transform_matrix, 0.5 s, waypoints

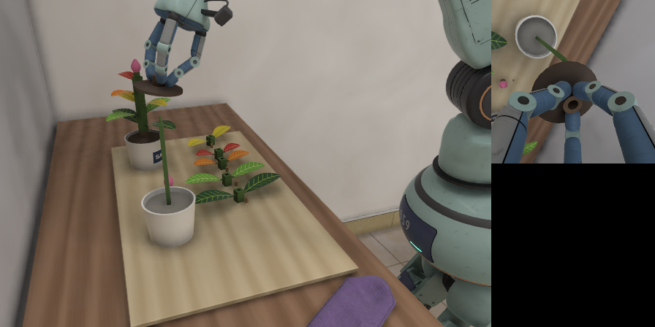R 568 -9 324, 36 30 -88, 89 18 42, 16, tips 0 -11 149, 8 3 147, -25 14 147. Base. Camera 496 677 499, -9 -89 -45, -100 10 0
matrix: -0.289 0.887 0.360 0.568 0.936 0.182 0.303 -0.009 0.203 0.424 -0.882 0.324; gripper: 0.016; thumb: 0.000 -0.011 0.149; index: 0.008 0.003 0.147; middle: -0.025 0.014 0.147
base: 0.000 0.000 0.000

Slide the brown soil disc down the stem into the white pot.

matrix: -0.280 0.889 0.362 0.577 0.940 0.178 0.292 -0.030 0.195 0.422 -0.885 0.327; gripper: 0.014; thumb: 0.000 -0.011 0.148; index: 0.007 0.004 0.146; middle: -0.023 0.013 0.146
